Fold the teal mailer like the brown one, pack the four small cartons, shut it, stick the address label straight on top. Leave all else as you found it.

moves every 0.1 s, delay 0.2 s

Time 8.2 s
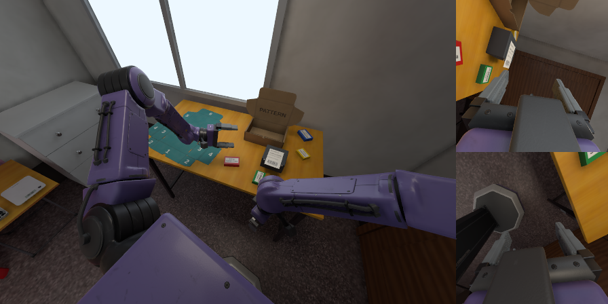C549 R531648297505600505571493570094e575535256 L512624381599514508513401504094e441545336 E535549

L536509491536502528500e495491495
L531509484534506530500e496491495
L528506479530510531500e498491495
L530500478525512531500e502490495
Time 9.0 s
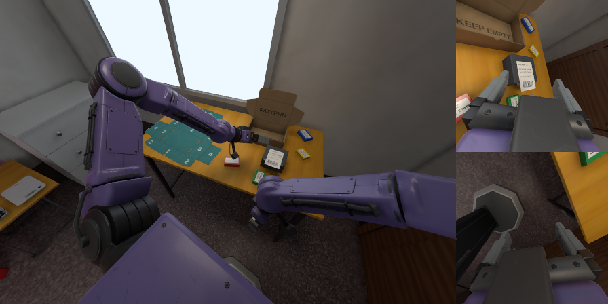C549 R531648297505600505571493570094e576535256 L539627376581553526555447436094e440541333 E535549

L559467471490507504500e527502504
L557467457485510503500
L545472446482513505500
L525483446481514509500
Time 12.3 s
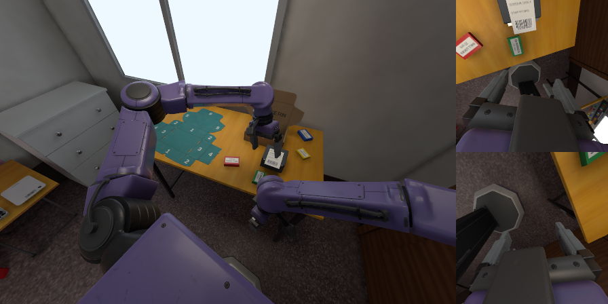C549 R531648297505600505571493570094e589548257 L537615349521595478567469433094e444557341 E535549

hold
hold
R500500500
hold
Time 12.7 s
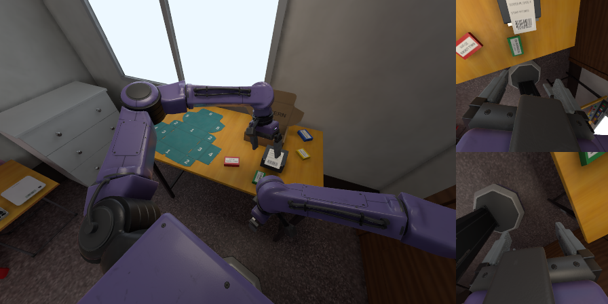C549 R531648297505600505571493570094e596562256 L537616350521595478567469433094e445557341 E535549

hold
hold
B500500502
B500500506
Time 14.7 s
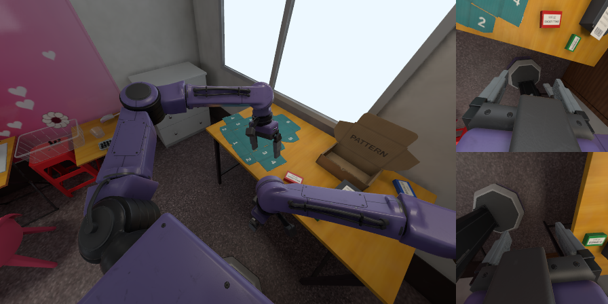C549 R531648297505600505571493571094e596563256 L537616350521595478567469433094e444557340 E535549

R500500500 B500500586
B500500585
B500500584
B500500583
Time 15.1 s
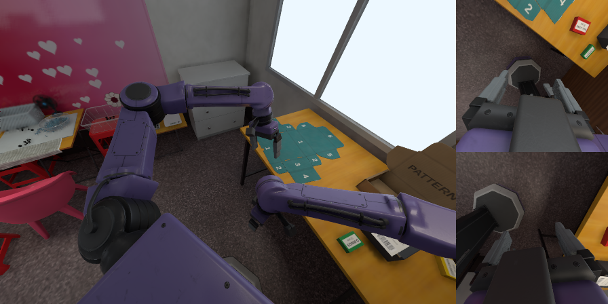C549 R531648297505600505571493571094e598563253 L537616350522595478567469433094e448557342 E535549

B500500581
B500500578
B500500574
B500500569
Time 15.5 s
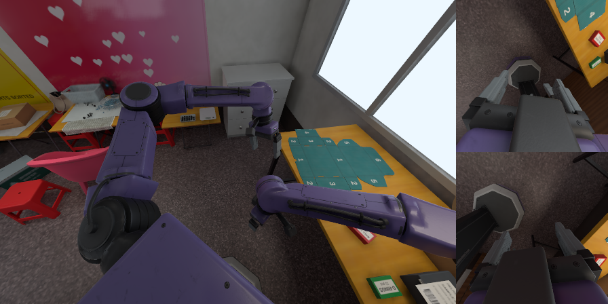C549 R531648297505600505571493571094e597563253 L537616350522595478567469433094e448557342 E535549

B500500565
B500500560
B500500554
B500500547
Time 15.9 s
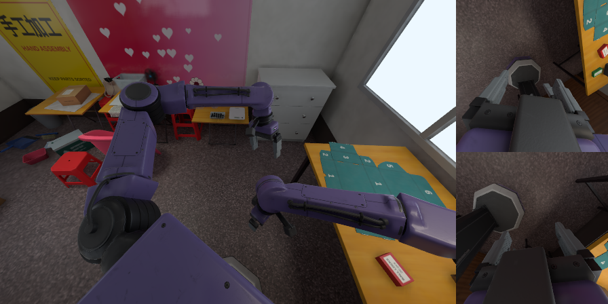C549 R531648298505600505571493571094e597563254 L537616350522595478567469433094e447557342 E535549

B500500541
R501500499 L501500499 B500500535
B500500528
L501500499 B500500520
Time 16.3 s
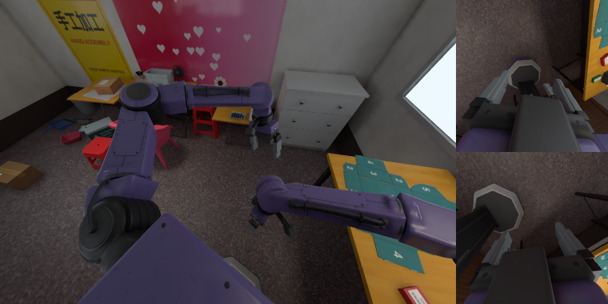C549 R531648298505600505571493571094e597563255 L537616350522595478567469433094e446557341 E535549

B500500513
L502499499
B504500501
B511500499
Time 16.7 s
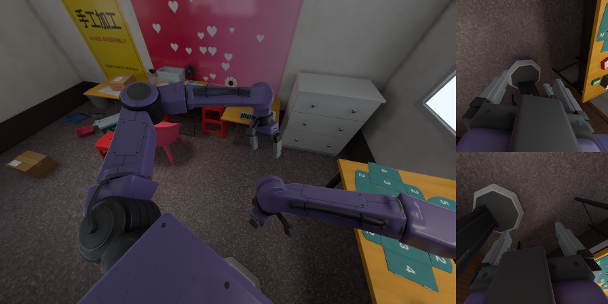C549 R531648297505600505571493571094e597563256 L537616349522595478567469433094e445557341 E535549

B520500500
R502501502 B528500500
B536500500
B543500500
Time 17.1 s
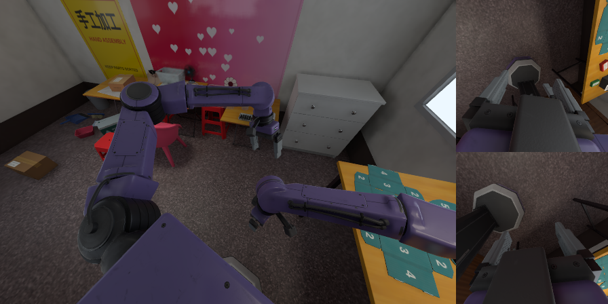C549 R531648298505600505571493571094e596563256 L538615350522595478567469432094e444557340 E535549

B550500500
B556500500
B562500499
B566500500
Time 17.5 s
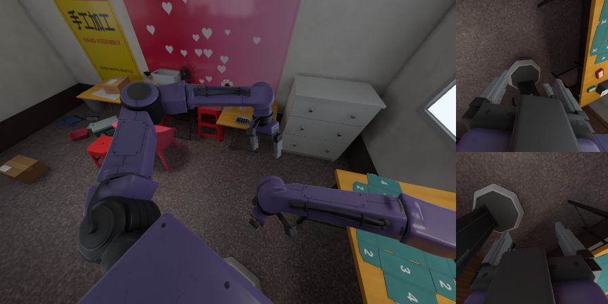C549 R531648298505600505571493571094e595563254 L538615350522595478567469432094e443557339 E535549

B569500500
B570500500
L500500500 B571500500
B572500500
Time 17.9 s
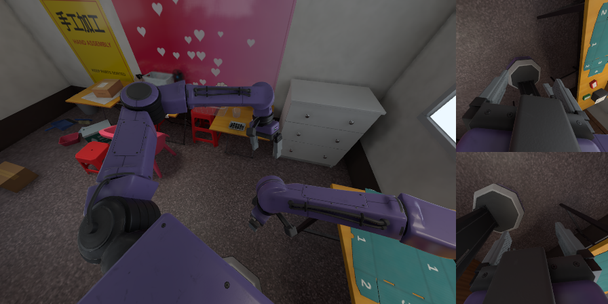C549 R531648297505600505571493571094e594563253 L538616349521595478567469433094e442557337 E535549

B571500500
B569500500
B565500500
B561500500
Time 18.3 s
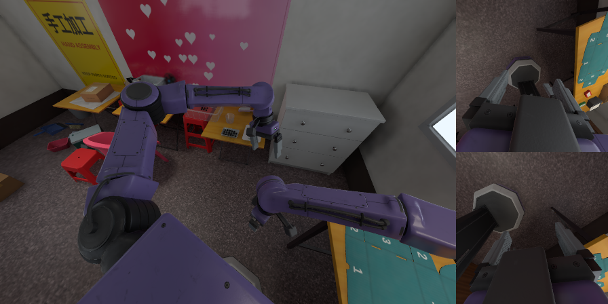C549 R531648297505600505571493571094e594563253 L538616349521595478567469433094e442557337 E535549

B556500500
B551500500
B544500500
B536500499
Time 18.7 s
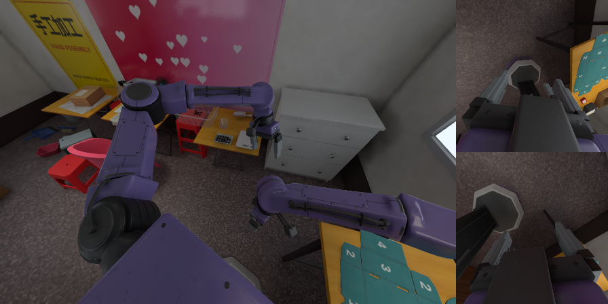C549 R531648297505600505571493571094e595563254 L538616349521595478567469433094e443557338 E535549

B528500499
B520500500
B512500500
B504500499
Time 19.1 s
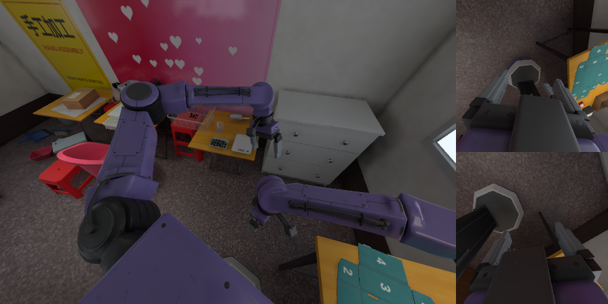C550 R531648297505600505571493571094e596563255 L537616349521595478567469433094e444557340 E535549

B500500494
B499500486
B500500477
R502500500500501500500 L502501500 B500500468
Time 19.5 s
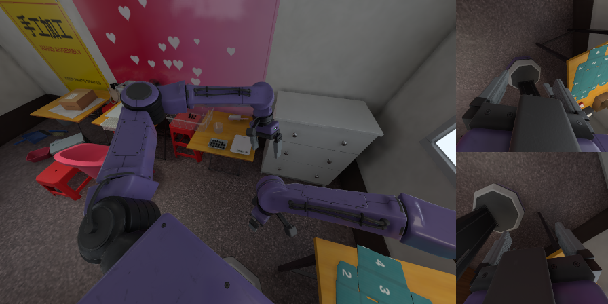C549 R531648297505600505571493571094e597563257 L538616349522595478567469433094e444557340 E535549

B500500460
L502500499 B500500452
B500500446
B500500440
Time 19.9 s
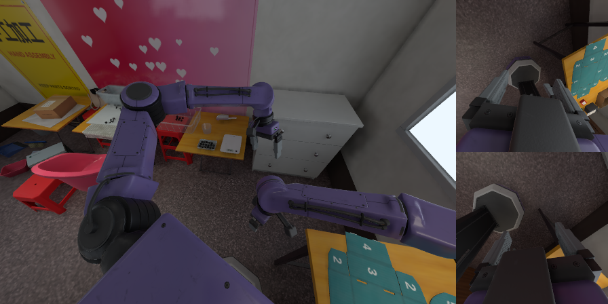C549 R531648297505600505571493570094e596563258 L538616349522595478567469433094e443557339 E535549

B500500434
B500500428
R501500499 B500500424
B500500421
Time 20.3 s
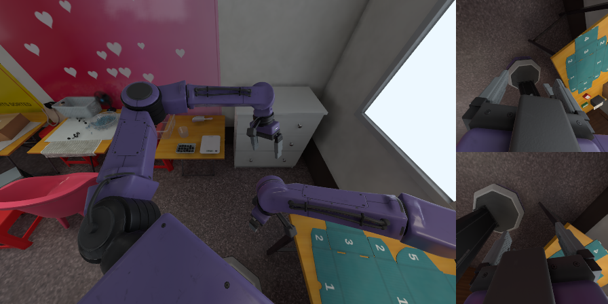C549 R531648297505600505571493570094e596563259 L538616349522595478567469433094e442557339 E535549

B500500419
B500500417
B500500416
L501500499 B500500415
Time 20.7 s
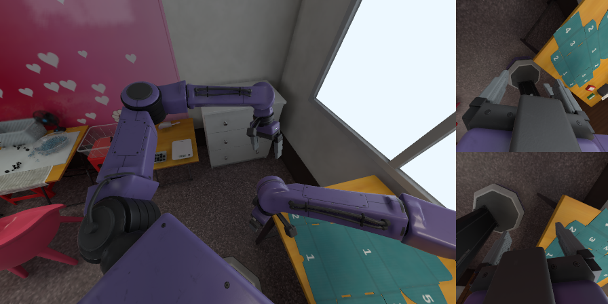C549 R531648297505600505571493570094e596562259 L538616349521595478567469433094e441557339 E535549

B500500416
B500500418
B500500421
B500500425
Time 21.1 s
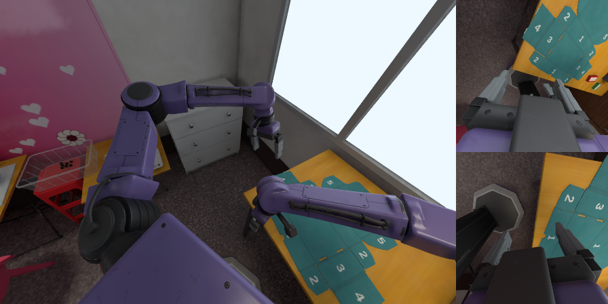C549 R531648297505600505571493570094e596562259 L538616349521595478567469433094e442557339 E535549

L499500500 B500500429
B500500434
B500500440
L499499500 B500500447
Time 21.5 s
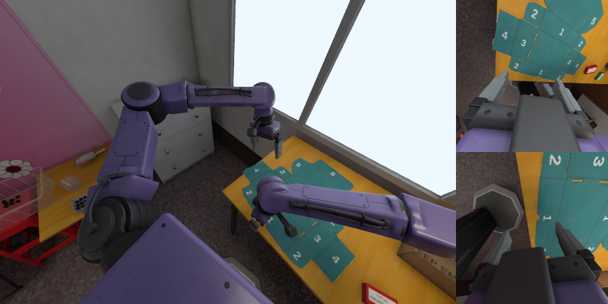C549 R531648297505600505571493570094e596563259 L538616349521595478567469433094e442557339 E535549

R499500500 B500500454
B500500461
L499500500 B500500469
B500500477
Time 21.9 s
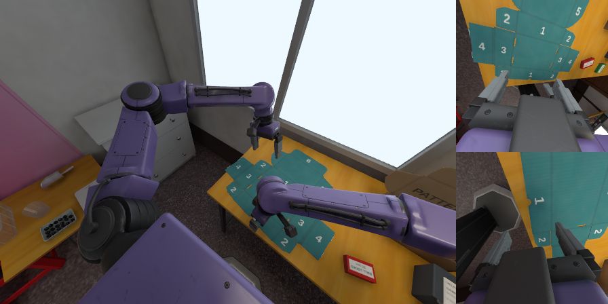C549 R531648297505600505571493570094e597563256 L538616349521595478567469433094e445557341 E535549

L499500500 B500500486
R499500501 L498500501
hold
hold
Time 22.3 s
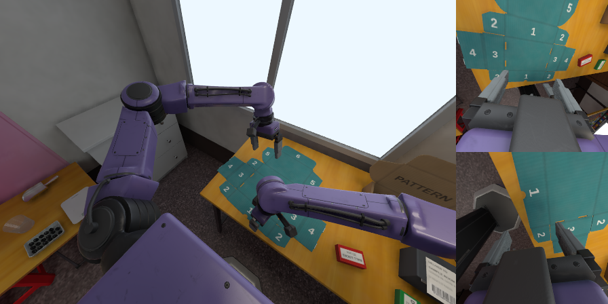C549 R531648297505600505571493570094e596563256 L538616349521595478567469433094e445557341 E535549

hold
hold
hold
E492501
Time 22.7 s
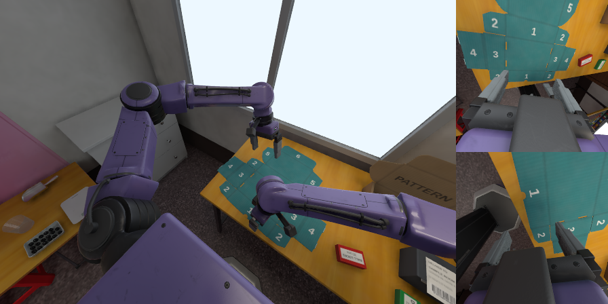C549 R531648297505600505571493570094e597563256 L538616350522595478567469433094e445557341 E535549

E468503
E435505
E405508
E390509
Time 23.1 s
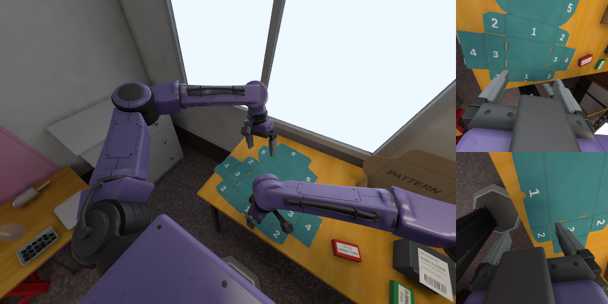C550 R527648299505600505566493575094e595562263 L530616352523595480571469437094e438557337 E531549

E395509
E421506
hold
hold
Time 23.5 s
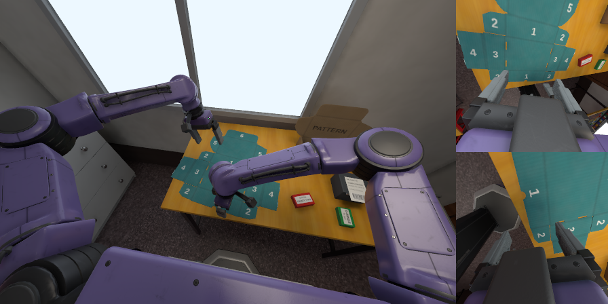C552 R499648305502600507533493594094e576562297 L482615355529595490590469469094e402556306 E509551

hold
hold
hold
hold
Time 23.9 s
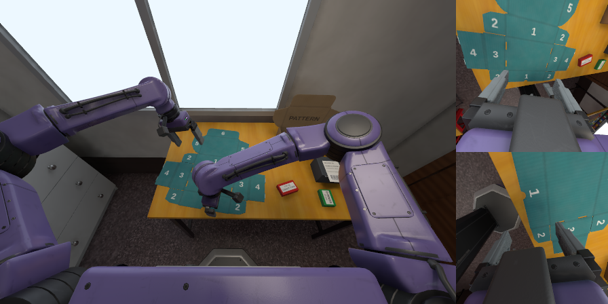C552 R487647304501600507518493598094e564562308 L463615350530595494594469483094e392556290 E500552

hold
R497507502500500500493 L506519501500500498469
R494514505500500500486 L513539503499500495460
R492520507 L518556504499500493460
R491522508499500500493 L519559506499500493460e507532513
R492522507 L519560505499499493460
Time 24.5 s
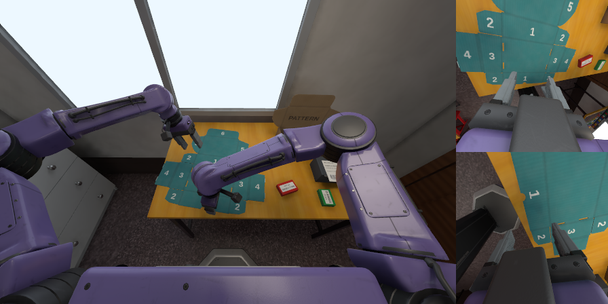C552 R486650305501600507518493598080e563563309 L465622351533594494593466483052e392558291 E500552

R492521506500499500497e493520502 L520559505499499493477
R493522506e491518501 L520559505499499492500
R493522506e493519501 L520559505500500492500
R493523505e492517501 L518560504500500493500
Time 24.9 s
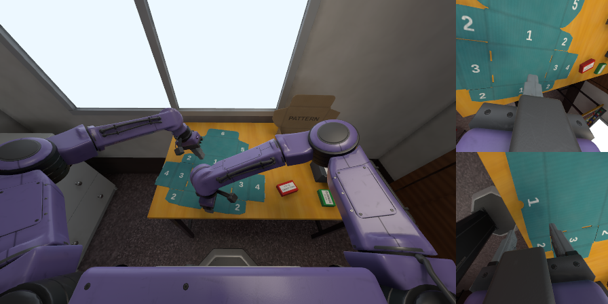C552 R483658308501600506518494598070e560568309 L472643353541591492590458485000e396569296 E500552

R494523505500500501500 L515558504500500494500
R496524503 L511551502
R497522503 L507540502
R498519501 L503530501
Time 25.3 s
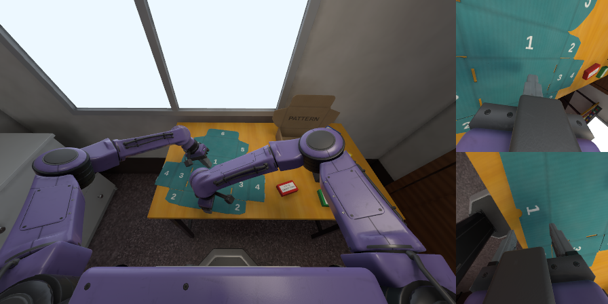C552 R481665309501600506517494598070e557575309 L477661354547588491586452485000e401581299 E500552

R499515501500500500500 L501524500
R499511500 L500518500
R500508500 L500515500
L499515500
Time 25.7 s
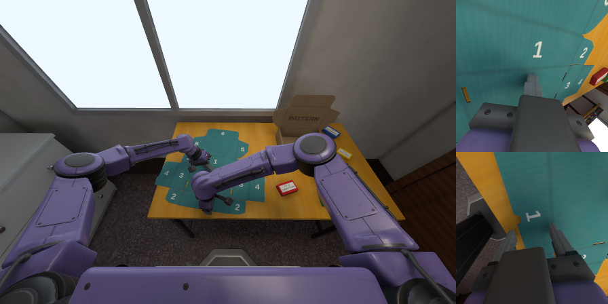C552 R480672310501600506517494598070e555579309 L479673355549587491585450485000e405588301 E500552

hold
hold
hold
hold
hold
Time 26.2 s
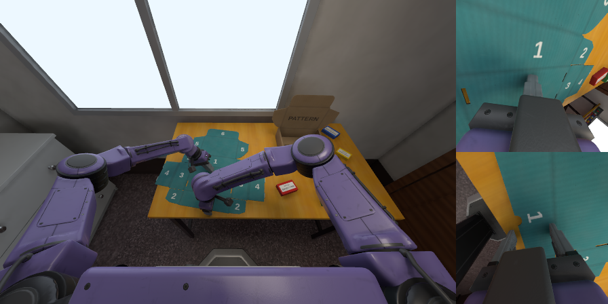C552 R480674311501600506517494598070e554580310 L479674356550586492585450484000e406589302 E500552

R500501504
R500501505
hold
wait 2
R502503511 L499514498e500509498
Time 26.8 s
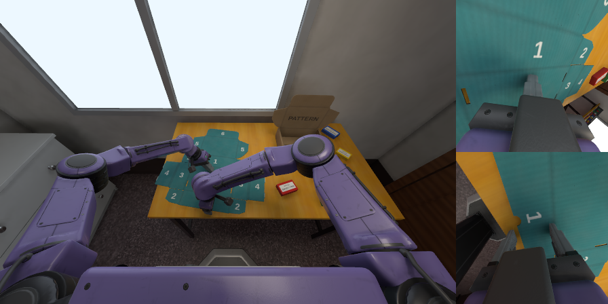C552 R480674311501600506517494598070e554580310 L479674356550586492585450485000e406589302 E500552

R505504518 L499514497e499508498
R505504520500499500500 L499514495
R504503517502499499500 L499514494
R504501516 L499515493
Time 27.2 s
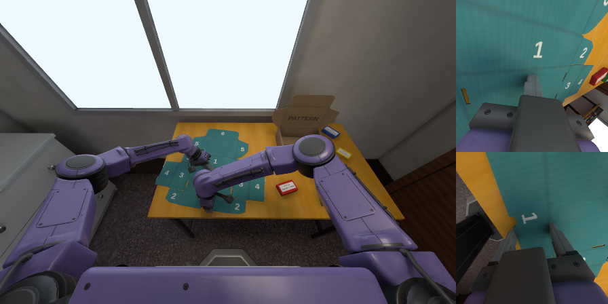C552 R481674313501600505517495598072e555580310 L479673356550586492585450484000e405589301 E500552

R504498516
R503493516 L499515493497500501500
R502488516503501500507e503493501
R502483517e505491501
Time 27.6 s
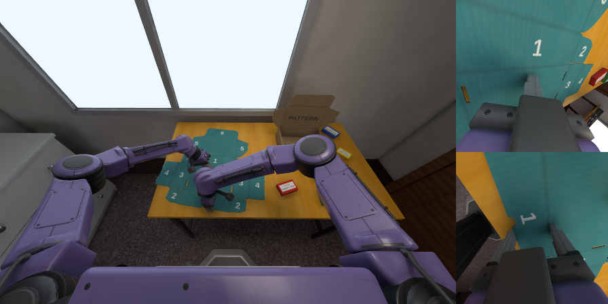C552 R481674315501600505516495599073e555581310 L479673356550586494585450484000e404589301 E500552

R503480520e506488501 L499515494
R503477522e507485501
R504477526504501502500e511487501 L500515495
R504479531504501504500e515490501 L500515496
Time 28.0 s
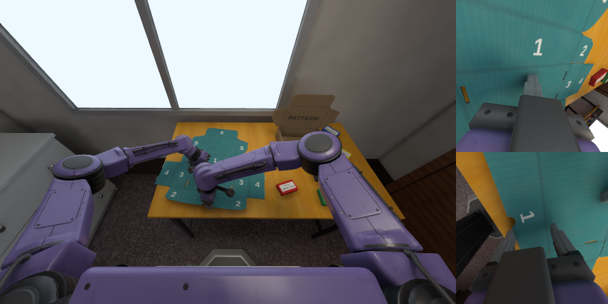C552 R482668316501600504515496599074e557578310 L479673356551586494585449485000e404589301 E500552

R505482535504501505500e517492500 L500515497
R506487539505501505500e516497500 L500515498
R506493541505501505490 L501515499
R506501540507500505500
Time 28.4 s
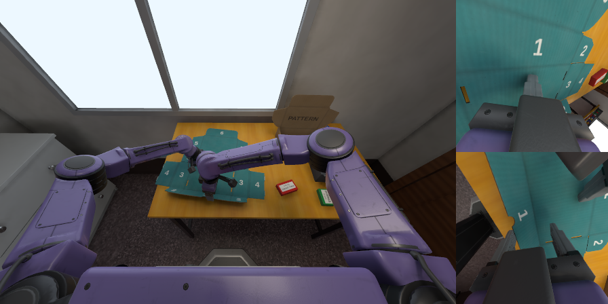C552 R483659323496600504516497599073e561575311 L479674357550586494585449485000e404590302 E500552

R506509536508500505500
R505517529511500504476
R504524521514500502462
R502526513516499500500e499507500 Le504505501
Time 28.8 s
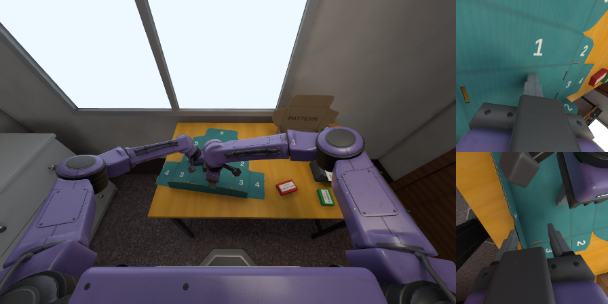C552 R484656333491599508516494598063e566574311 L479674357550586493585449485000e405590302 E500552

R501523505515499499500e496505500
R500515505512500499500e496503500
hold
hold
